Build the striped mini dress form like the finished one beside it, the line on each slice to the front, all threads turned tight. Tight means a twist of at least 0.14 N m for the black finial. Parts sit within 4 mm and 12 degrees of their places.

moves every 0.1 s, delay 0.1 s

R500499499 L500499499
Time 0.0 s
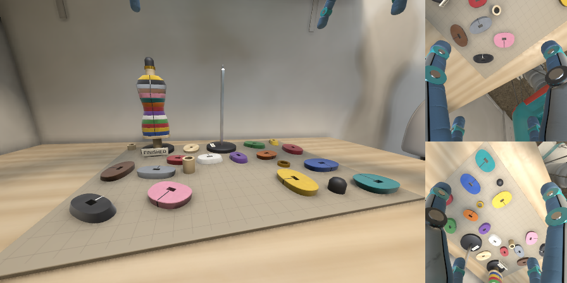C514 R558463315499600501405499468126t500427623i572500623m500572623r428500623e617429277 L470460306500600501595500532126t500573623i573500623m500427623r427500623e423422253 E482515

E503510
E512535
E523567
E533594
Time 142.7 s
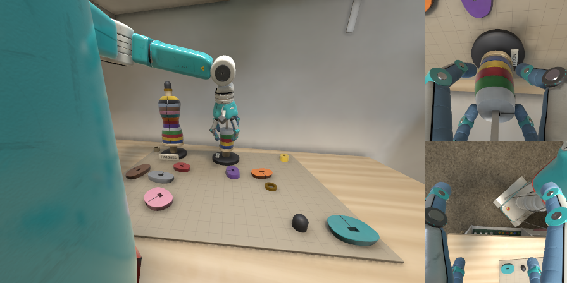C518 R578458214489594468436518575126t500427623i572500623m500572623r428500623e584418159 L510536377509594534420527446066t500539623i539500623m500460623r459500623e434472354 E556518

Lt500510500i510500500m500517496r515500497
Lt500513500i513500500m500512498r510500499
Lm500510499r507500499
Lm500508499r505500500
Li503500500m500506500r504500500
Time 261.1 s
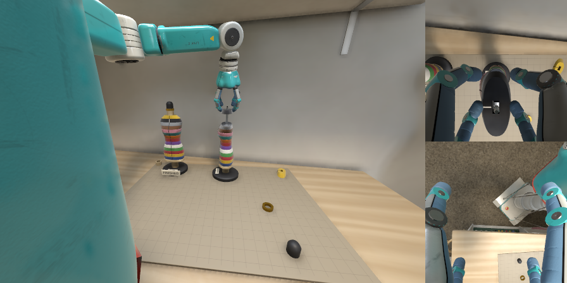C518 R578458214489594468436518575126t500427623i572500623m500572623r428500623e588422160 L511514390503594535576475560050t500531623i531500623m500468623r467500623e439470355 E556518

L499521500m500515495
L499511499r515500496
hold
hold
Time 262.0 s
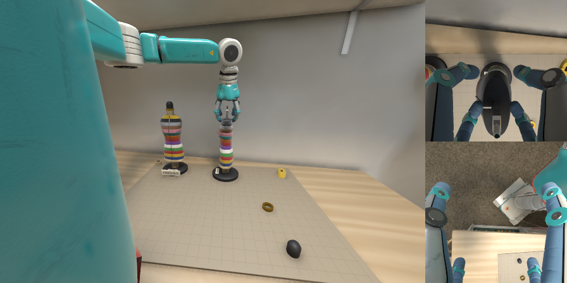C518 R578458214489594468436518575126t500427623i572500623m500572623r428500623e588422160 L511522390503594535576475560059t500539623i538500623m500467622r466500623e439474355 E556518

Lm500495500r496500500
Lm500494500r495500500
Lm500492501r493500501
Lm500493501r493500501
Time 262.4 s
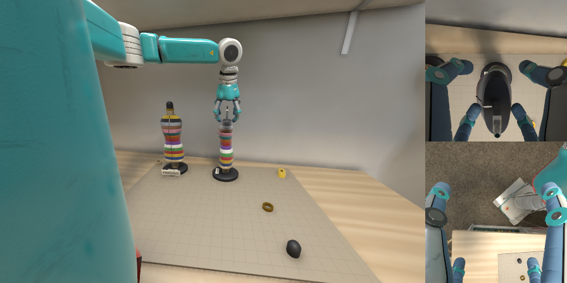C518 R578458214489594468436518575126t500427623i572500623m500572623r428500623e588422160 L511522390503594535576475560070t500544623i544500623m500461622r461500622e439474355 E556518

Lm500495501
hold
L499497501
L500489509m500499500r499500500
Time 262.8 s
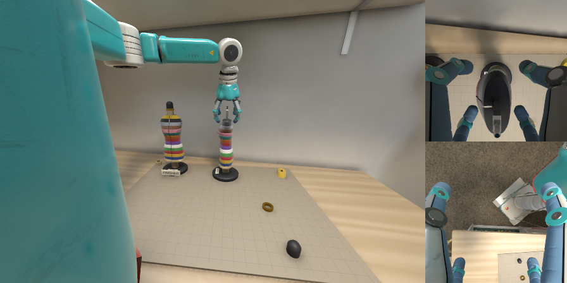C518 R578458214489594468436518575126t500427623i572500623m500572623r428500623e588422160 L511522390503594535576475560074t500544623i544500623m500456623r456500623e439474355 E556518

L502481518
L507482529500501500500
L513487535501503500500
L524491526502505500500
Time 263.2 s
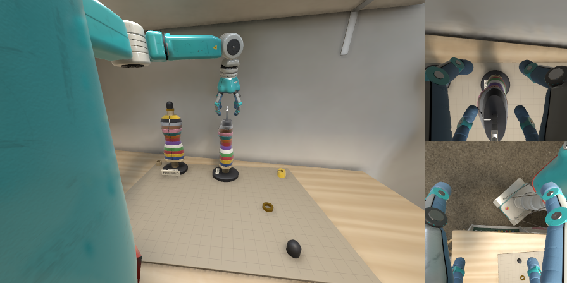C518 R578458214489594468436518575126t500427623i572500623m500572623r428500623e588422160 L513516400503594535576475560075t500544623i544500623m500456623r456500623e443473355 E556518

L537495510502508500500
L545506497502508500500
L547518489502507499500
L544527486502508499500
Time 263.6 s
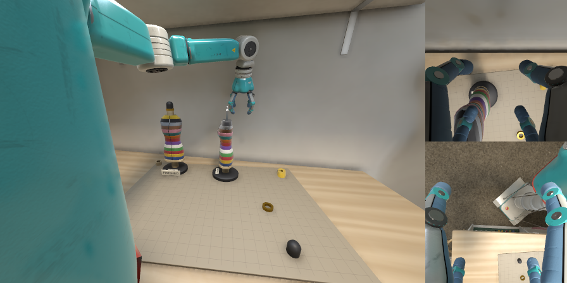C518 R578458214489594468436518575126t500427623i572500623m500572623r428500623e588422160 L530517403507593536582474551075t500544623i544500623m500456623r456500623e458476356 E556518

L539532487502509499500
L529528489501508500500
L520520492501506500500
L509509496501504499500
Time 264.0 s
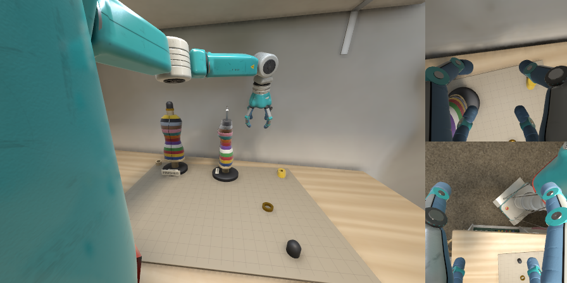C518 R578458214489594468436518575126t500427623i572500623m500572623r428500623e588422160 L546530399512592536588473540075t500544623i544500623m500456623r456500623e471483354 E556518

L502502498
hold
hold
hold
Le501490501
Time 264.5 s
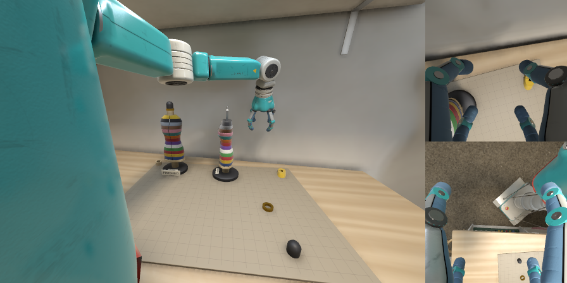C518 R578458214489594468436518575126t500427623i572500623m500572623r428500623e588422160 L548532398513592537589472537075t500544623i544500623m500456623r456500623e473484353 E556518

Le500482501
Le501480501
Re500499500 Le502482499
Re500498500 L499498500e503482499
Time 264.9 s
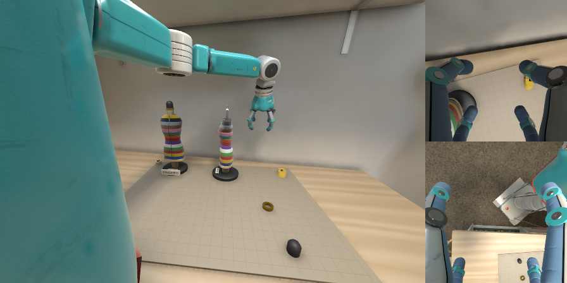C518 R578458214489594468436518575126t500427623i572500623m500572623r428500623e588422160 L548531398513592537589472537075t500544623i544500623m500456623r456500623e473476353 E556518

Le503482498
Le503482497
Le505484497
Le505483496
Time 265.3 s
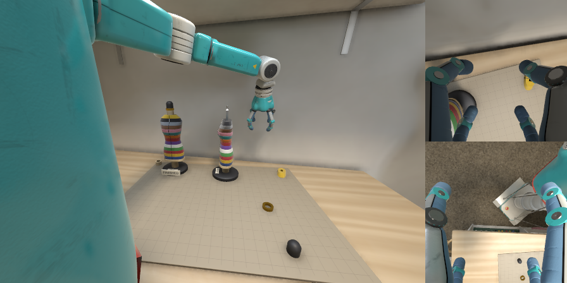C518 R578458214489594468436518575126t500427623i572500623m500572623r428500623e587422160 L548531398513592537589472537075t500544623i544500623m500456623r456500623e474470352 E556518

Le506485496
L499499499500499500500e507485495
Le509484494
L499498500e506488495
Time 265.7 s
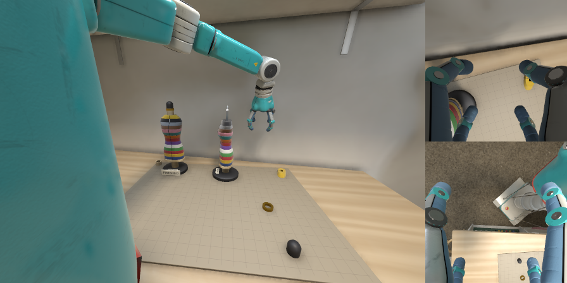C518 R578458214489594468436518575126t500427623i572500623m500572623r428500623e588422160 L548532398513592537588472538075t500544623i544500623m500456623r456500623e476463351 E556518

Le503494497
hold
hold
L499498499
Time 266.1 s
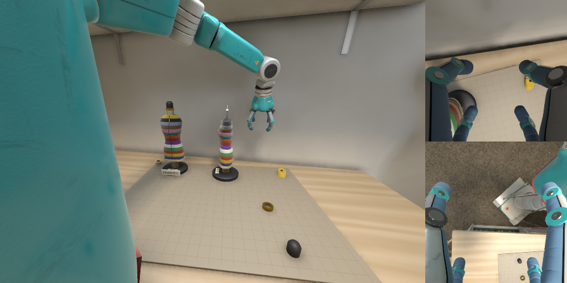C518 R578458214489594468436518575126t500427623i572500623m500572623r428500623e587422160 L548531398513592537588472538075t500544623i544500623m500456623r456500623e478459349 E556518

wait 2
R499501499 L499498500
R499504499e501505500 Le499503500
R499507499e501509500 Le499505500
R499509499e500512500 L500497499e499506499
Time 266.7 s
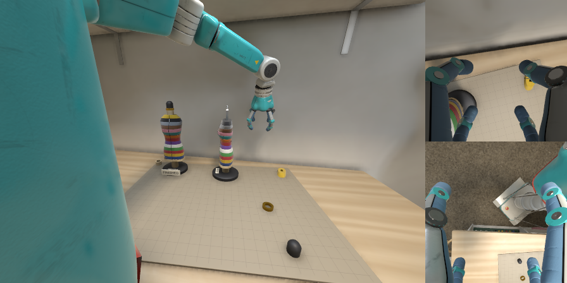C518 R578459214489594468436518575126t500427623i572500623m500572623r428500623e588422160 L547531398513592537588472538075t500544623i544500623m500456623r456500623e478459349 E556518

R499511499e500513500 Le498507499
R499513499e501515500 Le498509500
R499515500e501517501 Le498509499
R500517500e501519501 Le498510499
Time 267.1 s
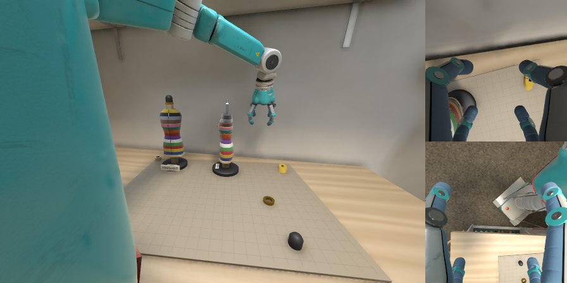C518 R578459214489594468436518575126t500427623i572500623m500572623r428500623e588422160 L548525398513592537588472538075t500544623i544500623m500456623r456500623e477456349 E556518

R500518500e501520500 L499498500e498511499
R499519499e501520500 Le498512499
R499520499e501521500 Le498512499
R499520499e501521500 Le498513499
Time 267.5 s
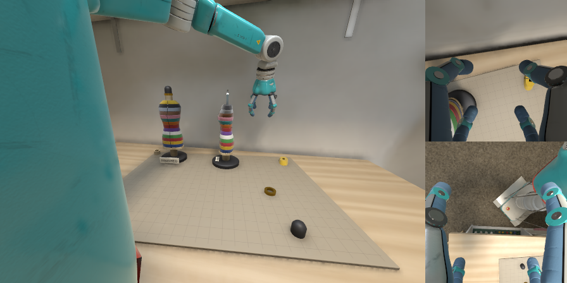C518 R578459214489594468436518575126t500427623i572500623m500572623r428500623e588422160 L547516398513592537588472538075t500544623i544500623m500456623r456500623e476452348 E556518

R499520499e501521500 Le499513499
R499519499e501521500 Le499513499
R499517500e501521501 Le500513498
R499516500e501520501 Le500513499
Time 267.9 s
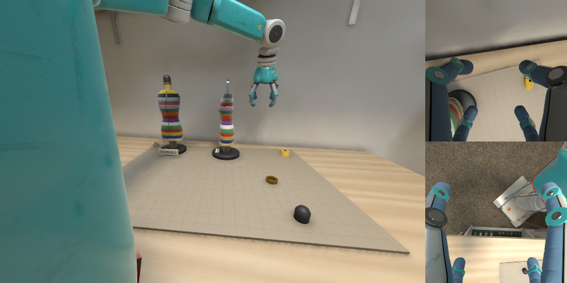C518 R578459214489594468436518575126t500427623i572500623m500572623r428500623e589422160 L547506398513592537588472538075t500544623i544500623m500456623r456500623e475449348 E556518

R499515499e502517500 Le500511499
R499513499e502514500 L499499500e500509499
R499511499e501512500 Le501508499
R499509499e501510500 Le501507499
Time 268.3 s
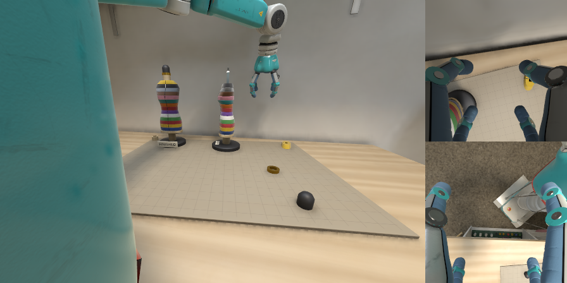C518 R578458214489594468436518575126t500427623i572500623m500572623r428500623e589422160 L547499398513592537588472538075t500544623i544500623m500456623r456500623e475446347 E556518

R499506499e501508500
R499503499
hold
hold
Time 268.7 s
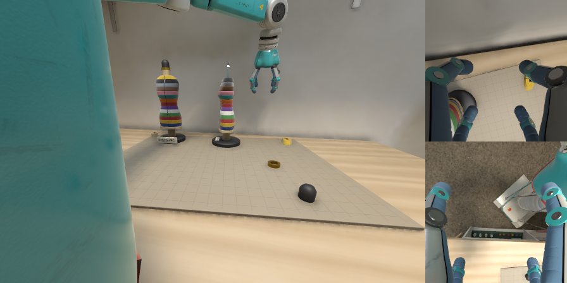C518 R578458214489594468436518575126t500427623i572500623m500572623r428500623e589422160 L547495398513592537588472538075t500544623i544500623m500456623r456500623e475444347 E556518

hold
R499499500 L508511498500501500500t500495500i496500500m500505500r505500500
L518523496500503500500t500496500i495500500
L526533494500503500500i497500500m500503500r503500500
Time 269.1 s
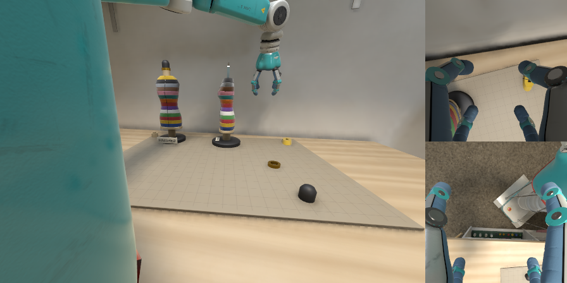C518 R578458214489594468436518575126t500427623i572500623m500572623r428500623e590422160 L550499398514592537589472537071t500542623i543500623m500458623r458500623e476445347 E556518

L531539493501504500500t500497500i495500500m500504500r504500500
L532542492501504500500t500499500i499500500m500501500r501500500
L531542492501504500500
L528540492501504499500
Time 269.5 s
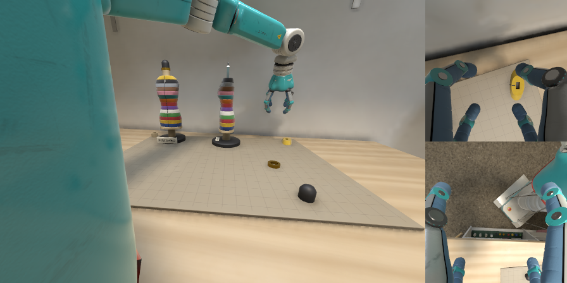C518 R578458214489594468436518575126t500427623i572500623m500572623r428500623e589422160 L563516395515592536591473532065t500539623i539500623m500461623r461500623e488455345 E556518

L525537492501504499500
L520529494
L514520495
L506509497500501500500
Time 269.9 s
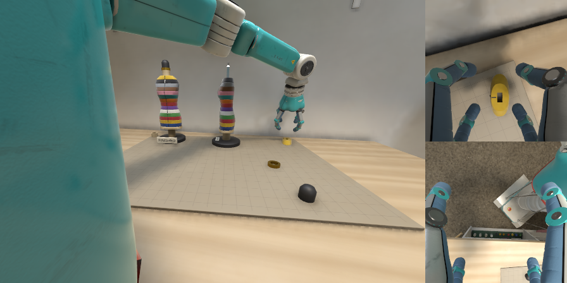C518 R578458214489594468436518575126t500427623i572500623m500572623r428500623e589422160 L574532392517592537592472527065t500540623i539500623m500461623r461500623e500468341 E556518

L501501499
L499498500
hold
L499500500
L498508499500499499500
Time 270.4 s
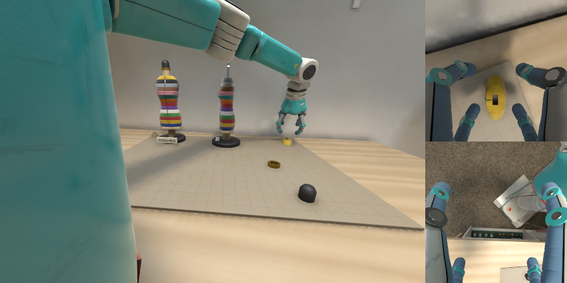C518 R578458214489594468436518575126t500427623i572500623m500572623r428500623e589422160 L575533392517592536592472527065t500540623i539500623m500461623r461500623e502470340 E556518

L498517498501498499500
L498520499
L499517499
L500509500
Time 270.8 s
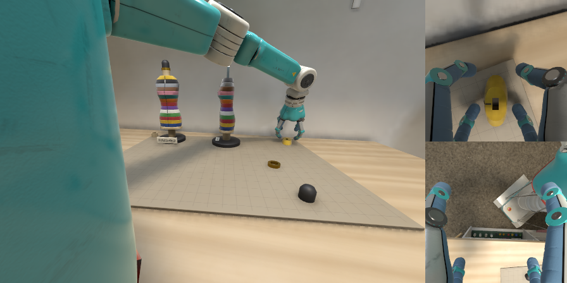C518 R578458214489594468436518575126t500427623i572500623m500572623r428500623e589422160 L574541391517591537592471528065t500540623i539500623m500461623r461500623e502474340 E556518

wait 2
Lr499500500
Lt500496500i496500500m500504500r504500500
Lt500488500i488500500m500512500r512500500
hold
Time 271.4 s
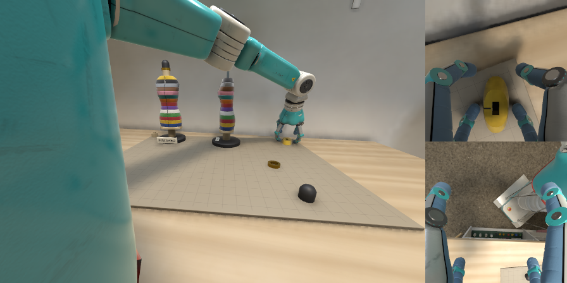C518 R578458214489594468436518575126t500427623i572500623m500572623r428500623e590422160 L574542392517591537592471528065t500539623i539500623m500461623r461500623e503475340 E556518

Lt500495499i492500499m500507499r507500499
L499498499500500500500t500491496i486500495m500515495r514500495
Lt500486494i479500491m500523491r522500491
Lt500486494i481500491m500523490r523500490
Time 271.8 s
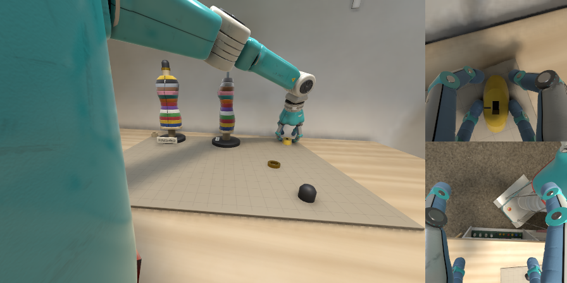C518 R578458214489594468436518575126t500427623i572500623m500572623r428500623e589422160 L574543391517591537592471528044t500527622i526500622m500470623r470500623e503475340 E556518

Lt500493497i489500495
L499496500t500511505i515500507m500503500r502500500
L499486500m500503501r503500501
L498475499500499500500t500510505
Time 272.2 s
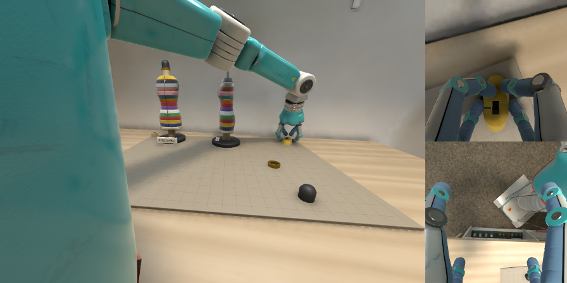C518 R578458214489594468436518575126t500427623i572500623m500572623r428500623e589422160 L574542391517591537592471528034t500518618i512500616m500470623r470500623e503475340 E556518

L493465498500495500500m500505500r505500500
L486458496500491500500
L480453493500490500500m500506499r506500499
L474452491500491500500
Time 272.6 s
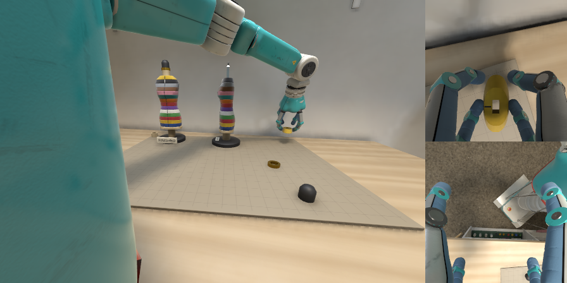C518 R578458214489594468436518575126t500427623i572500623m500572623r428500623e589422160 L571529391515591538589471535044t500528623i527500623m500470624r470500624e498465342 E556518

L471452490500493500500m500507498r507500498e471459504
L470453489499495500500e469464503
L468454488499496501500m500508498r508500498e467469502
L467455488500497501500r508500498
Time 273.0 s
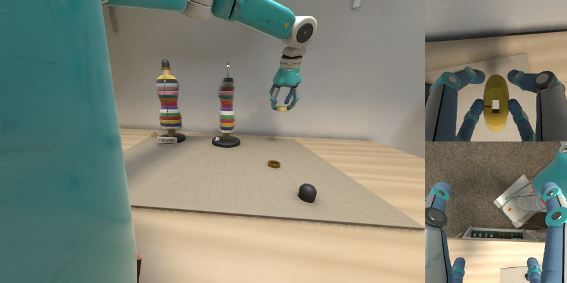C518 R578458214489594468436518575126t500427623i572500623m500572623r428500623e589422160 L560508386511591540585471544044t500528623i527500623m500470624r470500624e486447344 E556518

L464457488500497500500m500508497r509500497
L462460488500497500500m500509497
L459462489500496501500
L457464489500495501500r509500497
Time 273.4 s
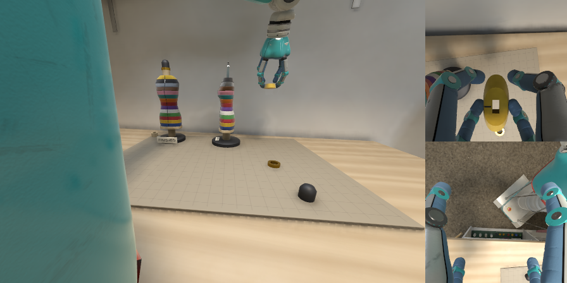C518 R578458214489594468436518575126t500427623i572500623m500572623r428500623e589422160 L544490381509591540583471548044t500528623i527500623m500470624r470500624e469436344 E556518

L456466490499495500500m500510497r510500497
L456467491499495500500
L457470491500495501500m500511496r511500496e464495495
L460473492500496501500
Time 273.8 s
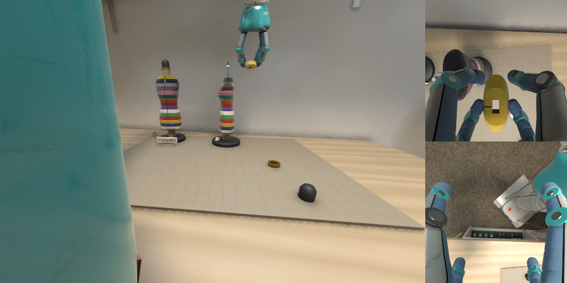C518 R578458214489594468436518575126t500427623i572500623m500572623r428500623e589422160 L525475377506591540579471554044t500528623i527500623m500470624r470500624e451432343 E556518

L468479493500496500500
L477486496500497500500m500512496r512500496
L489492498
L497496499r513500496
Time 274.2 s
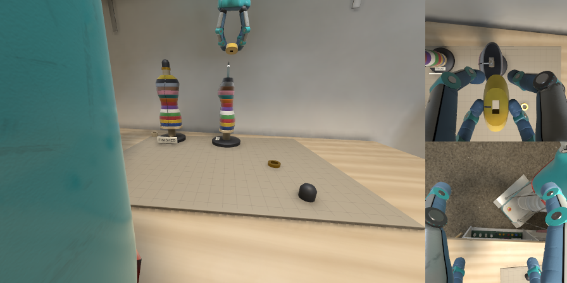C518 R578457214489594468436518575126t500427623i572500623m500572623r428500623e590422160 L511466374503591541576471559044t500528623i527500623m500471623r470500624e439432342 E556518

Lm500513496
Lr514500495
L500499502
L500502513m500514496
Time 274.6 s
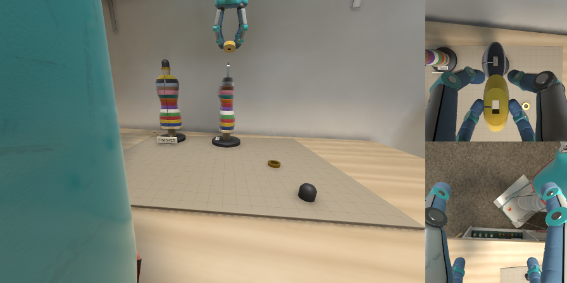C518 R578457214489594468436518575126t500427623i572500623m500572623r428500623e589422160 L510465374503591541576471559044t500528623i527500623m500471623r470500624e438432342 E556518

L501505525r515500495
L502506530500500499500m500515495
L502505528
L501503519r516500494
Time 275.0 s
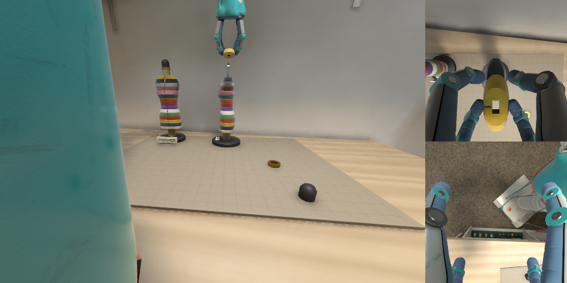C518 R578457214489594468436518575126t500427623i572500623m500572623r428500623e589422160 L511468384504591540575471559044t500528623i527500623m500471624r471500623e440434343 E556518

L500503510m500516495
L499506504
L499511501m500517494r517500494
L499513499
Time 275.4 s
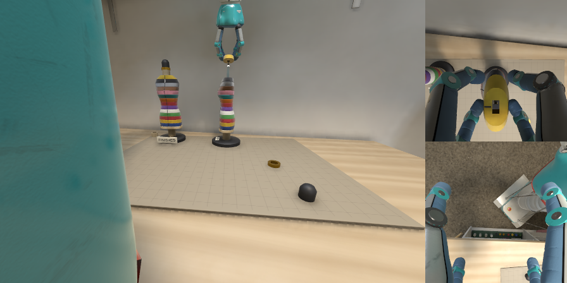C518 R578457214489594468436518575126t500427623i572500623m500572623r428500623e589422160 L511471389504591541575471559044t500528623i527500623m500471624r471500623e442435344 E556518

L499511499r518500494
L499505499m500518494
L499501499r518500493
Lr519500493
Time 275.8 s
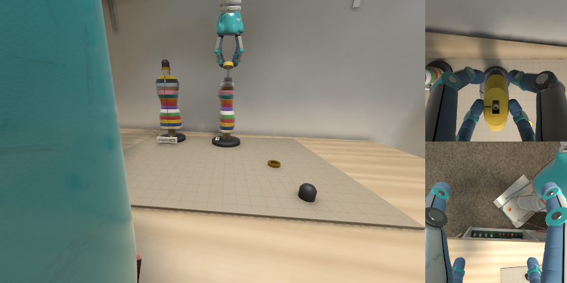C518 R578457214489594468436518575126t500427623i572500623m500572623r428500623e589422160 L511475389504591541575471559043t500528623i527500623m500471624r471500624e441436345 E556518

Lm500519493
hold
L499503500r520500493
L499511500m500520493r520500492e499500500
L499517500
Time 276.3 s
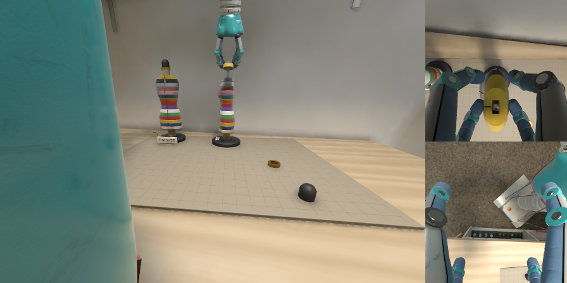C518 R578457214489594468436518575126t500427623i572500623m500572623r428500623e589422160 L511478389504591541575471559043t500528623i527500623m500471624r471500624e440437345 E556518

L500517499r521500492
L499512499m500521492
L499505499
Lr522500491
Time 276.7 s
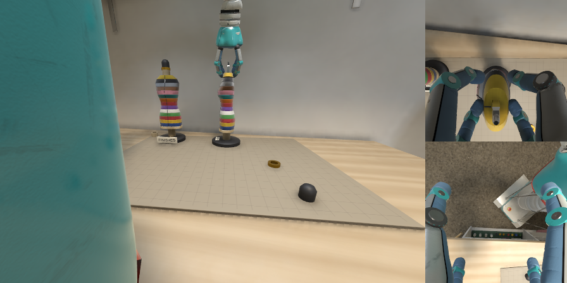C518 R578458214489594468436518575126t500427623i572500623m500572623r428500623e589422160 L511483389504591541575471559043t500528623i527500623m500471624r471500624e440438345 E556518

hold
Lm500522491
Lt500507500i508500500m500514493r515500493
Lt500513500i514500500m500508495r508500495
Li512500500m500505495r506500495
Lm500504497r504500496
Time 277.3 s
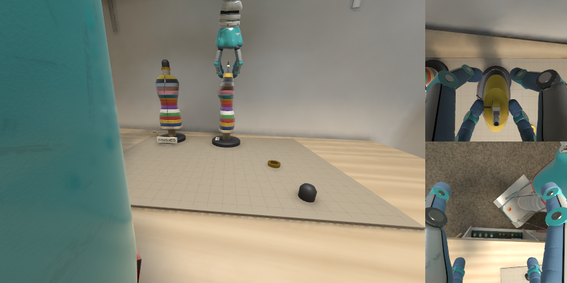C518 R578458214489594468436518575126t500427623i572500623m500572623r428500623e589422160 L511484389504591541575471559050t500534624i533500623m500470623r470500623e440438345 E556518

Lm500502498r503500497
Lm500500499r501500499
Lm500498500r499500500
Lm500497501r497500501
Lm500496501r496500501
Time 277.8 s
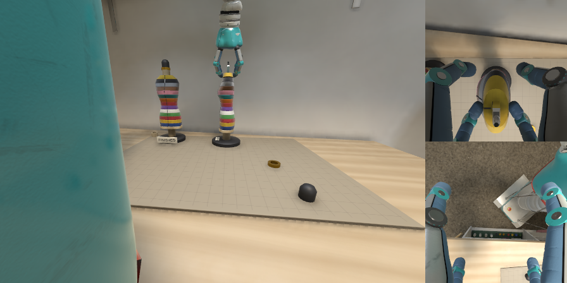C518 R578458214489594468436518575126t500427623i572500623m500572623r428500623e589422160 L511484389504591541575471559059t500540623i540500623m500468621r469500621e440438345 E556518

Lm500495501r495500501
L500494503m500494502r493500502
L501485511m500495502
L500480521m500496501r496500501
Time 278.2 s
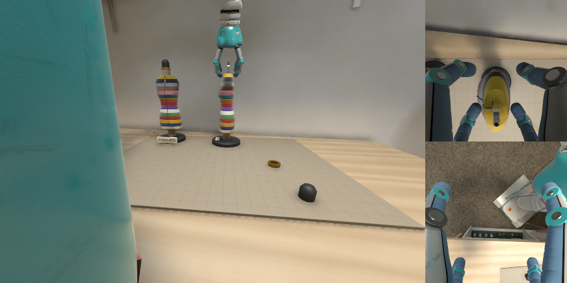C518 R578458214489594468436518575126t500427623i572500623m500572623r428500623e589422160 L511482390504591541575471559065t500540623i540500623m500462623r463500622e440438345 E556518

L498483532
L490484535
L476481529500502500500
L462480520499503500500
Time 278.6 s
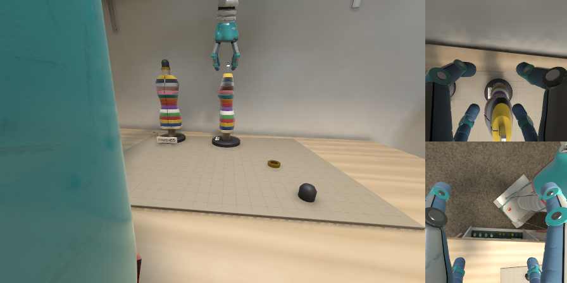C518 R578458214489594468436518575126t500427623i572500623m500572623r428500623e589422160 L508475403504591540576471559067t500540623i540500623m500460623r460500623e444437346 E556518

L451482514497505500500
L446487511495506501500
L444492510493507501500
L443494509493508501500
